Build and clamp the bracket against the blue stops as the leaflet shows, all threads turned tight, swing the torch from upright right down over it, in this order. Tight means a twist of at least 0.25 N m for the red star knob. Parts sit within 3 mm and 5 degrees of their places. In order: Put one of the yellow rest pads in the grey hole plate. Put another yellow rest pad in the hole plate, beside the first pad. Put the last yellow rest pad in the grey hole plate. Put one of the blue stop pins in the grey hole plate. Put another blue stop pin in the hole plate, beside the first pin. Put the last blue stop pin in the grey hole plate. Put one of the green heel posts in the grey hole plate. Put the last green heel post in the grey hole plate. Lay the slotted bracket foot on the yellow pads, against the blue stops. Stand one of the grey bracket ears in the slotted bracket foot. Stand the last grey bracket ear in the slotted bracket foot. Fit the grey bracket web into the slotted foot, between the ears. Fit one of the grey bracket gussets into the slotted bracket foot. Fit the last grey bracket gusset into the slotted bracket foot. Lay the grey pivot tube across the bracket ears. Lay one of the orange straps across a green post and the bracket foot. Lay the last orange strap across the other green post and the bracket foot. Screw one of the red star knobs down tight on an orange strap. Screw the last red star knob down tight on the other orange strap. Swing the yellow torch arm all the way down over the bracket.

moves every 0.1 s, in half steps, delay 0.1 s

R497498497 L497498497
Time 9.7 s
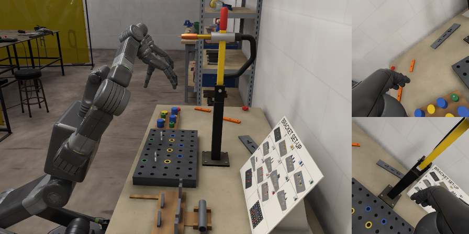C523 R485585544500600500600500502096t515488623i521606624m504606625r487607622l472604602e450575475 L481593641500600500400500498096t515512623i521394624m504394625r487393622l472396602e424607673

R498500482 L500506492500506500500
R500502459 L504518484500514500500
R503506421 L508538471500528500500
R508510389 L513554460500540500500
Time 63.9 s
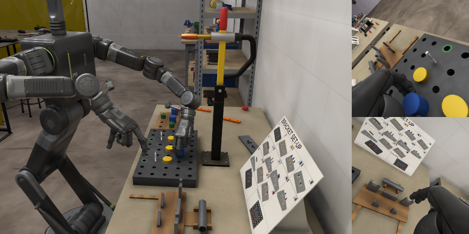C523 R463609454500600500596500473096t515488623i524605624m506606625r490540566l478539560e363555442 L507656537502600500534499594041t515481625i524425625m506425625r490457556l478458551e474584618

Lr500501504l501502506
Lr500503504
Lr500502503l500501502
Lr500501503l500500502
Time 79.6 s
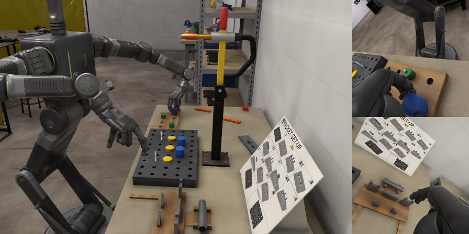C523 R463609455500600500596500473096t515488623i524605624m506606625r490540566l478539560e363555442 L500661671500600500568500573036t515479624i524429626m507428625r490460566l478461559e453578688

L499494501t502479495i499512497m499510497l501500497
L499474501r500500497l501500497
L498448496500498500500r500500497
L498412482l500500498
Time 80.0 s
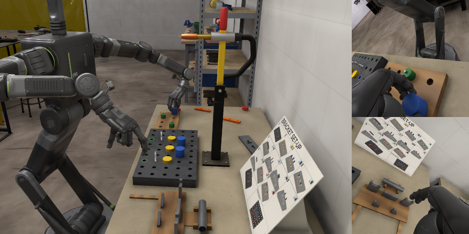C523 R464609455500600500596500473096t515488623i524605624m506606625r490540566l478539560e363555442 L500659672500600500568500573032t515478624i524431625m506430625r490460562l479461556e453577688

L496392460500494500500r500500497l500500498e480450530
L495398424500490500500e484456523
L494424390500484500500r500500497l500499498e497470509
L493454364500482500500e506486497
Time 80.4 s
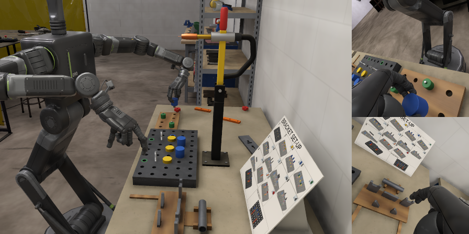C523 R463609455500600500596500473096t515488623i524605624m506606625r490540566l478539560e363555442 L500641659500600501563500578032t515478624i524431625m506430625r491460559l479461554e449568694

L495472357500480500500
L494486354497480500500r499499498l500499498
L493494353497480500500
L493502356499480499500e537510461
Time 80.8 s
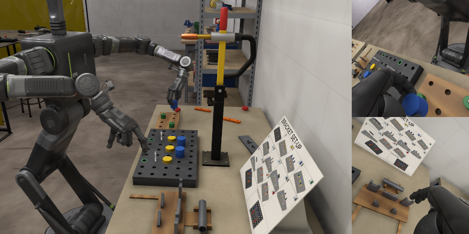C523 R463609455500600500596500472096t515488623i524605624m506606625r490540566l478539560e363555442 L499638636500600501554500584032t515478624i524431625m506430625r490459557l479459552e451568691

L492510355500480500500r500498499l500499499e544510451
L493518356499480499500e546514442
L493524356499480499500e546518436
L493528367499482499500e542518435
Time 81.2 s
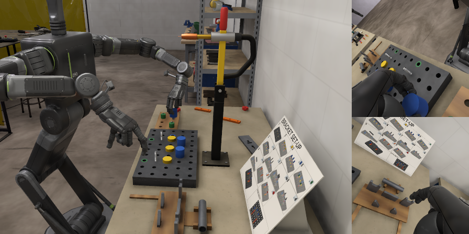C523 R463609455500600500596500472096t515488623i524605624m506606625r490540566l478539560e363555442 L499640609500600501543499590032t515478624i524431625m506430625r490458556l478458551e459570682

L494530381499482499500
L496534419
L497540459499494499500
L498530490
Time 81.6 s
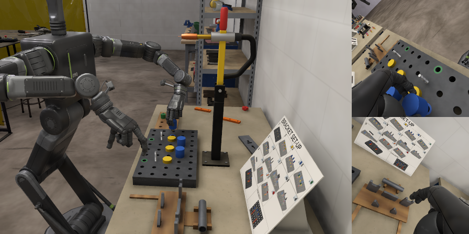C523 R463609454500600500596500472096t515488623i524605624m506606625r490540566l478539560e363555442 L498648588500600501534499594032t515478624i524431625m506430625r490457556l478458551e467575669

hold
hold
hold
hold
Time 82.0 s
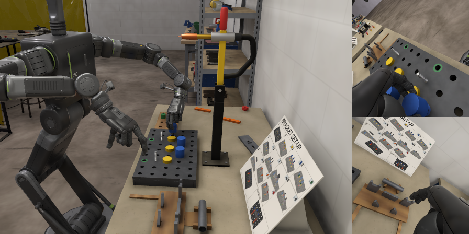C523 R463609455500600500596500472096t515488623i524605624m506606625r490540566l478539560e363555442 L498650588500600500534500594032t515478624i524431625m506430625r490457556l478458551e467577669

hold
hold
L499496504
hold
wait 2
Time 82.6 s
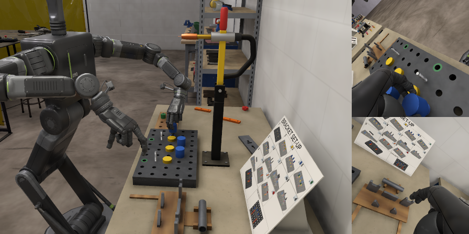C523 R463609454500600500596500473096t515488623i524605624m506606625r490540566l478539560e363555442 L498650588500600500534500594032t515478624i524431625m506430625r490457556l478458551e467577669

hold
L499498501
L497500500
L497504500
L497506500
L499508501
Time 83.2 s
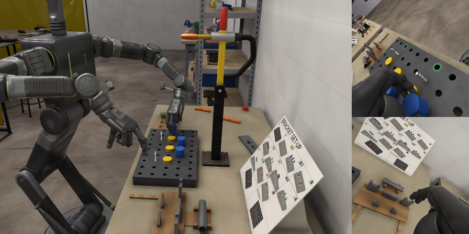C523 R463609454500600500596500473096t515488623i524605624m506606625r490540566l478539560e363555442 L498652588500600500534500594032t515478624i524431625m506430625r490457556l478458551e467577669

L499508501
L499508501
L499508501
L499508501
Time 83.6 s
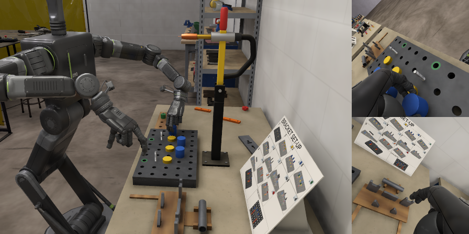C523 R463609454500600500596500473096t515488623i524605624m506606625r490540566l478539560e363555442 L498654588500600500534500594032t515478624i524431625m506430625r490457556l478458551e467578668

L499508501
L499506501
L499506501
hold
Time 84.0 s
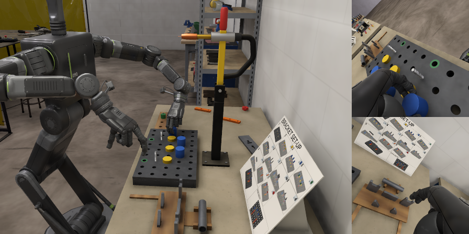C523 R463609454500600500596500473096t515488623i524605624m506606625r490540566l478539560e363555442 L498656588500600500534500594032t515478624i524431625m506430625r490457556l478458551e467580668

Lt501480495m501508498
L499498501
hold
hold
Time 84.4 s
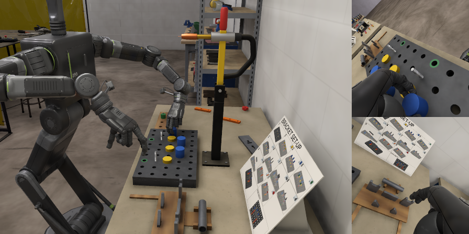C523 R463609454500600500596500473096t515488623i524605624m506606625r490540566l478539560e363555442 L498656588500600500534500594036t515480624i524429625m506429625r490457556l478458551e467580667

L499500501t500490498i499506499m500504499
Lt500499500i499500500m499500500
Lt500501500i500499500m500499500
Lt500501500i500498500m500498500
Lt500502500i500498500m500498500
L499500501t500502500i500497500m500497500
Lt500505500i500494500m500495500r500500503l500501503
Lt500503500r500501504
Li499497500r500502507l501502506
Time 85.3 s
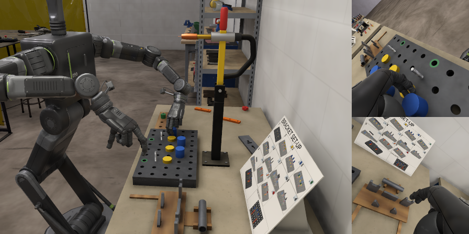C523 R463609454500600500596500473096t515488623i524605624m506606625r490540566l478539560e363555442 L498657588500600500534500594043t515483624i524425626m507425625r490458557l478459552e467580667

Ll500501504
Lr500500504l500500503
Lr500500502l500500502
Lr500500502
hold
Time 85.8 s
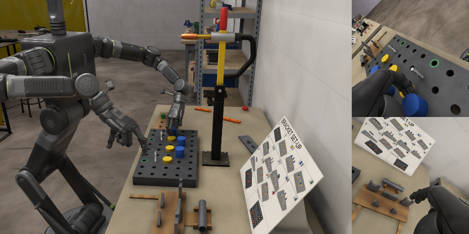C523 R463609454500600500596500473096t515488623i524605624m506606625r490540566l478539560e363555442 L498657588500600500534500594046t515484624i524423626m507423625r490459565l478460558e467580667

Lr500500502l501500501
Lr500501501
L499488501
L499470501l500501501
L500440506e502468513
L499414513500502500500e501454520
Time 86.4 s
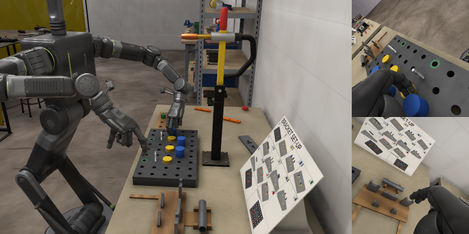C523 R463609454500600500596500473096t515488623i524605624m506606625r490540566l478539560e363555442 L498653588500600500534500594046t515484624i524423626m507423625r490460566l479461559e467578669

L497418538500510500500t500499500i500501500m500501500e492458531
L494454574500522500500t501494500i500503500m500503500e480474544
L495498605499532501500t500498500i500502500m500502500
L495530619499536501500t500496500i500502500
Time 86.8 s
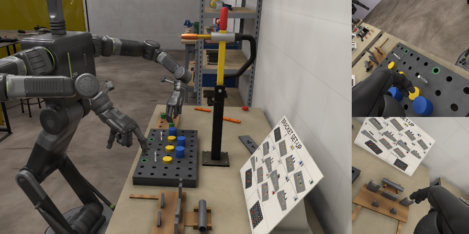C523 R463609454500600500596500473096t515488623i524605624m506606625r490540566l478539560e363555442 L497642597501600500542499591042t515481624i523424626m507424625r490460566l479461560e464572676

L495546616500534503500t501490498i500506499m499505499r500499498l500499498
L493552609501532501500t500498500i500502500m500501500r500499500l501500500
L497544591501528501500t501491499i500505499m500505499r500499499l500500499
L496532568500522500500t499504501i500498501m500499501r500500501l500500501e492504509
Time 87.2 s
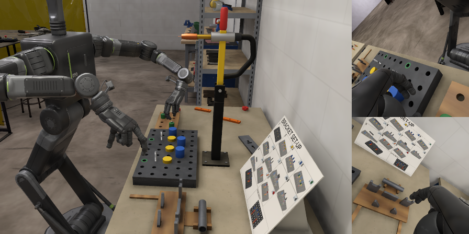C523 R463609455500600500596500473096t515488623i524605624m506606625r490540566l478539560e363555442 L496650618500600500561501579032t516475624i524428625m506428625r490459565l479461559e459576681

L498518542500514500500i500499500l500500501
L496508521
Lt500503500
hold
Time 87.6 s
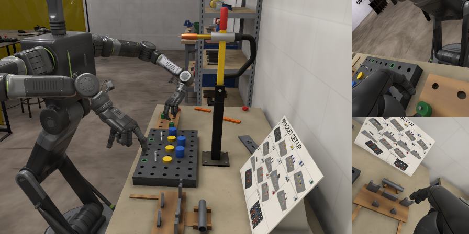C523 R463609455500600500596500473096t515488623i524605624m506606625r490540566l478539560e363555442 L496654625500600499567501574035t515478624i524428625m506427626r490460566l479461560e459575682

hold
L500512500501500499500
L503526500
L501538501
L501538501
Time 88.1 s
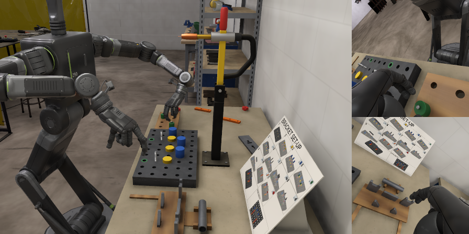C523 R463609455500600500596500473096t515488623i524605624m506606625r490540566l478539560e363555442 L496657625500600500567500574037t515479624i524428625m506427626r490460566l479461560e459577680

L500536500
L499532501t500497500i500502500m500503500
L499520501t500495500i500504500m500506500
Li500504500
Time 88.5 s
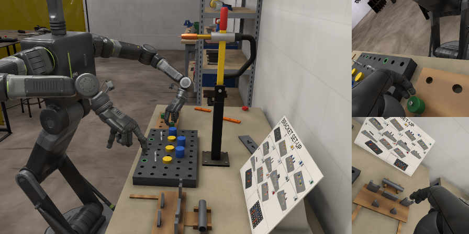C523 R463609455500600500596500473096t515488623i524605624m506606625r490540566l478539560e363555442 L496664625500600500567500574035t515478624i524428625m506428626r490460566l479461560e460581679

Lt500496500i500504500m500506499
Lt500496500i500504500m500506499
Li500504500m500501499
Lt500501500i500504500
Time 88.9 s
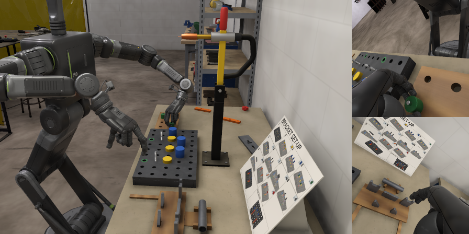C523 R463609455500600500596500473096t515488623i524605624m506606625r490540566l478539560e363555442 L496664625500600500567500574025t515474624i524433625m506434625r490460566l479461560e460581678

L499498501500502500500t500498500i500501500m500502500
Lt500493498i500502499m500505499r500500499l500500499
Lt501492498r500500497l501500497
L499494501t501491498i499503499
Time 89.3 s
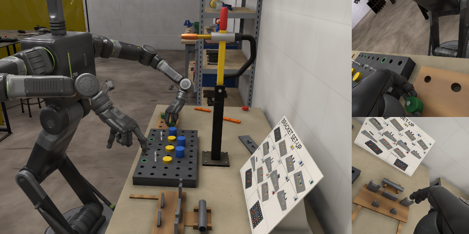C523 R463609455500600500596500473096t515488623i524605624m506606625r490540566l478539560e363555442 L496664625500600500568500573025t515474624i524434625m506434625r490460566l479461560e460581678

L497476500i499504499r500500497
L497452497t500491498m500505498r500500497l501500497
L495418487500498500500t500490498e498458520
L489398471500496500500r500500497
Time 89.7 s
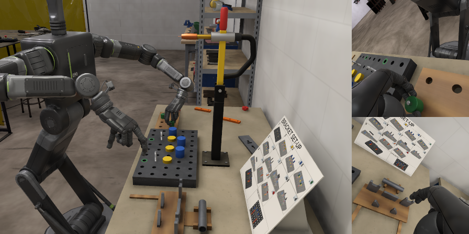C523 R463609455500600500596500473096t515488623i524605624m506606625r490540566l478539560e363555442 L496661625500600500568500573024t515473624i523434625m506434625r490460562l479461556e459579680

L478402436500492500500t501489498i499505499m500506498r500500497l500500498
L468424403500488500500t501488497i499506499l500500498
L461452378500486500500m500507498r499499497
L460468371500484500500l500499498e530492460
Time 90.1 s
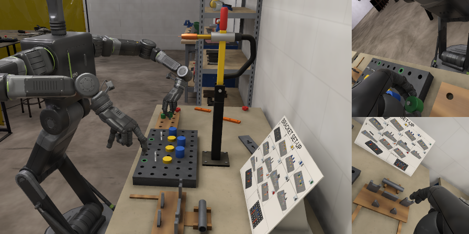C523 R463609455500600500596500473096t515488623i524605624m506606625r490540566l478539560e363555442 L493644615500600501565499576023t515473624i523434625m506435625r491460559l479461553e460572681

L458480367500484500500e535494448
L458484367500484500500e538500437
L457490365497484500500r500498499l500499499e536506432
L457494368497484500500e537502423
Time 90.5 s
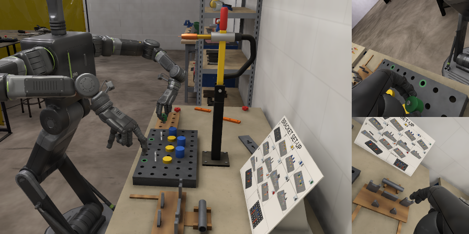C523 R463609454500600500596500473096t515488623i524605624m506606625r490540566l478539560e363555442 L486640590500600501557499582023t515473624i523434625m506435626r490459557l479460552e466572672

L457500371499484499500
L457504368499484499500
L457510368499484499500
L458514370497484500500e522508392
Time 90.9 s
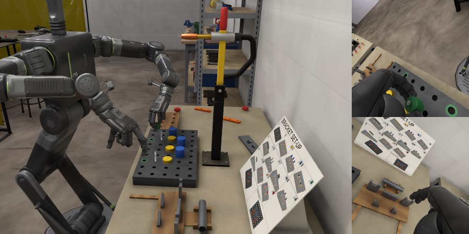C523 R463609454500600500596500473096t515488623i524605624m506606625r490540566l478539560e363555442 L479640564500600501548499588023t515473624i523434625m506435626r490457556l478459551e474572656

L460518371499484499500e516506384
L461520375499484499500e508506384
L464528392499486499500e500514395
L472538419499490499500
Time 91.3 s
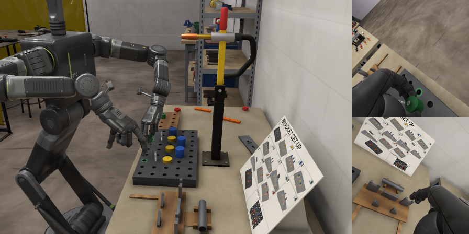C523 R463609454500600500596500472096t515488623i524605624m506606625r490540566l478539560e363555442 L470644536500600501538499593023t515473624i523434625m506435626r490457556l478459551e477575630

L483548454499494499500
L492548482
L500532500
hold
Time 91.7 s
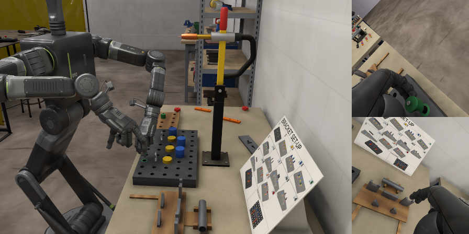C523 R463609454500600500596500473096t515488623i524605624m506606625r490540566l478539560e364555442 L468652527500600501534499594023t515473624i523434625m506435626r490457556l478459551e476579623

hold
L499496501500498500500
hold
hold
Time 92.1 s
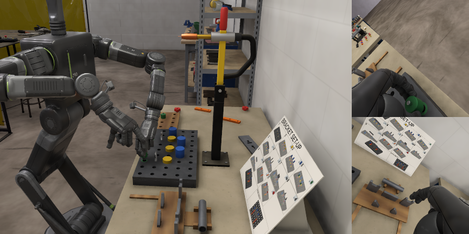C523 R463609454500600500596500473096t515488623i524605624m506606625r490540566l478539560e363555442 L468654528500600501534499594023t515473624i523434625m506435626r490457556l478459551e475580623

hold
L500498503
hold
L501502501t500488497m499508497l500499500
L500506503
L499508501
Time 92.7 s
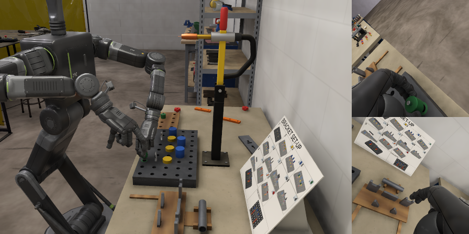C523 R463609454500600500596500473096t515488623i524605624m506606625r490540566l478539560e363555442 L468654528500600501533499594023t515473624i523434625m506435626r490457556l478458551e475580623

L499508501
L499508501
L500510503
L499510501
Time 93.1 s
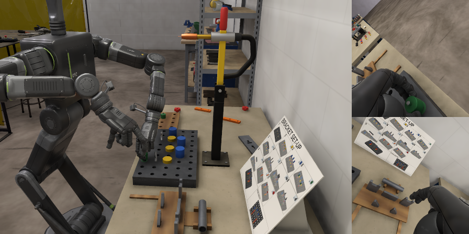C523 R463609454500600500596500473096t515488623i524605624m506606625r490540566l478539560e364555442 L468657528500600501533499594023t515473624i523434625m506435626r490457556l478458551e475582622

L499508501
L499508501
L500508503
L500508503
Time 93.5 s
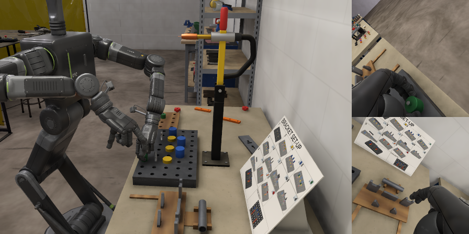C523 R463609454500600500596500473096t515488623i524605624m506606625r490540566l478539560e364555442 L468659528500600501533499594023t515473624i523434625m506435626r490457556l478458551e474584622

hold
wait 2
L499498501
hold
hold
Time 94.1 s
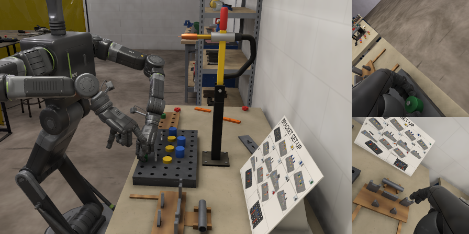C523 R463609454500600500596500473096t515488623i524605624m506606625r490540566l478539560e364555442 L468659527500600500533499594023t515473624i523435625m506435625r490457556l478458551e474584622

hold
Lt500493498i500503499m500504498
L500500503t500499500i500501500m500501500
L500502503t500501500i500499500m500499500
Lt500501500i500498500m500498500
Lt500502500i500497500m500497500
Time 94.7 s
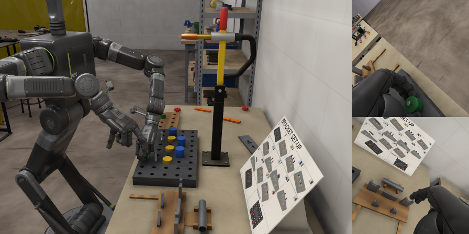C523 R463609454500600500596500473096t515488623i524605624m506606625r490540566l478539560e364555442 L468659527500600501533499594026t515475625i523433625m506434625r490457556l478458551e474584622

Lt500502500i500497500m500497500
Lt500505500i500495500m500494500r500501502l500501502
Lt500504500r500501504l500501503
Li500497500l501502506
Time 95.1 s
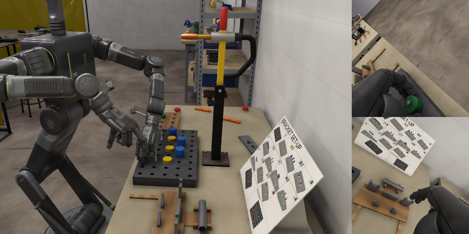C523 R463609454500600500596500473096t515488623i524605624m506606625r490540566l478539560e364555442 L468660528500600501533499594033t515478625i524429625m506430625r490458557l478459552e474584622

Lt500501500r500501507l500501504
Lm501499500r500501505
Lr500501505l500500502
hold
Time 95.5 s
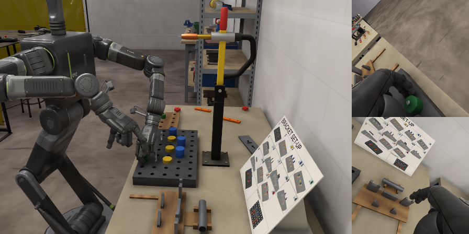C523 R463609454500600500596500473096t515488623i524605624m506606625r490540566l478539560e364555442 L468660528500600501533499594037t515480625i524428625m506427625r490460565l478460557e474584622

hold
Ll501500501
hold
L499488501
L499466501l500501501
L499436507
L502404518500502500500
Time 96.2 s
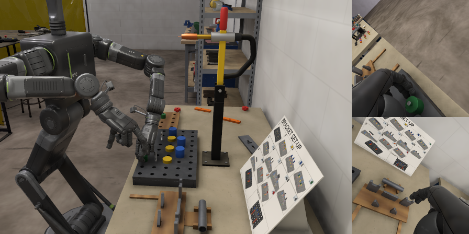C523 R463609454500600500596500473096t515488623i524605624m506606625r490540566l478539560e364555442 L468658528500600501533499594038t515480625i524428625m507427625r490460566l479460558e475583622

L505390544500504500500e518434550
L511402582500508500500e514442582
L515436616500510500500e505458609
L517476640500512503500e491486626
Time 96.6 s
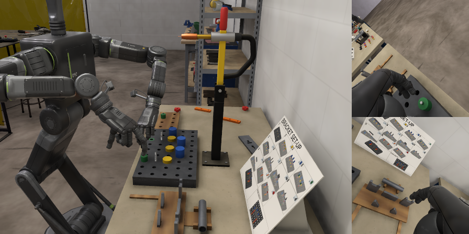C523 R463609454500600500596500473096t515488623i524605624m506606625r490540566l478539560e364555442 L469638537501600500536499593038t515480625i524428625m507427625r490460566l478461559e478571637

L517504648500514503500e478504628
L517520651500514503500e467514625
L518524649501514501500e460510619
L520524648501514501500e452506615
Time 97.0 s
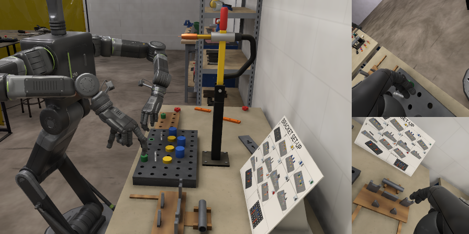C523 R463609455500600500596500473096t515488623i524605624m506606625r490540566l478539560e364555442 L472638561500600500543500590038t515480625i524428625m507427625r490460566l478461559e474571656

L518524649501514501500e446504606
L517524648500514500500e442500599
L518524649500512500500e439494591
L520524648501512501500
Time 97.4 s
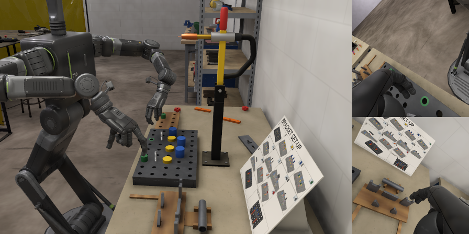C523 R463609454500600500596500472096t515488623i524605624m506606625r490540566l478539560e363555442 L475642588500600500551500586038t515480625i524428625m507427625r490460566l478461559e464572676

L520522648501514501500
L520522648501514501500
L518522647500514500500
L520524648501512499500
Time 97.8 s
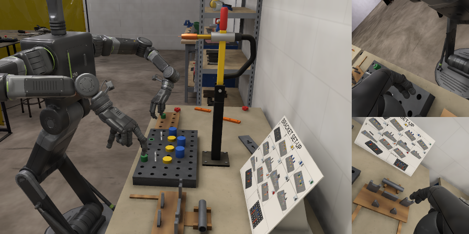C523 R463609455500600500596500473096t515488623i524605624m506606625r490540566l478539560e363555442 L479647616500600499558501581038t515480625i524428625m507427625r490460566l478461559e452571690

L518522644501514501500e460488534
L520522640501512501500e472488523
L516518623501512501500
L513514594501508499500
